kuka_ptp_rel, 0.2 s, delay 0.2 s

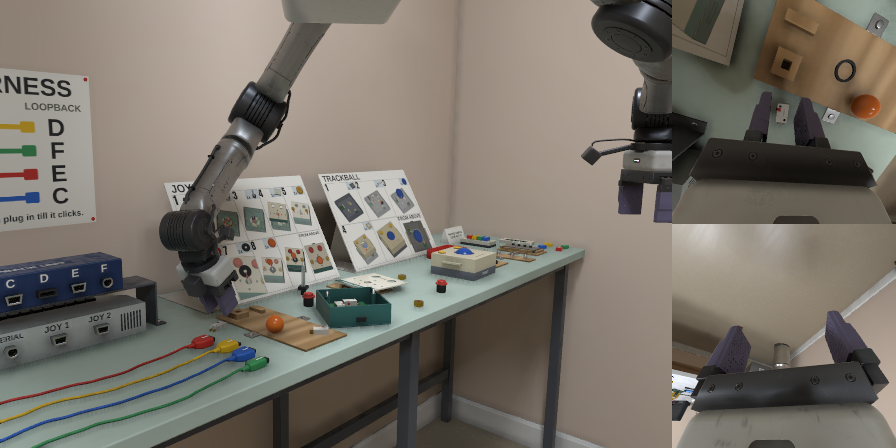R joints 59 -6 -88 50 62 -75 60, 537 87 247, 0 0 -100, 0 100 0, 94. L joints -34 25 -84 73 -46 -80 -10, -215 211 48, 25 39 -88, 84 -54 0, 31. Torso joints 735. Base. Camera -45 -825 362, 5 99 -15, 100 -5 1

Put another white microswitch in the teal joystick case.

L: PTP_REL {A1 0.51, A2 -1.60, A3 0.63, A4 -3.39, A5 0.45, A6 1.73, A7 1.64}
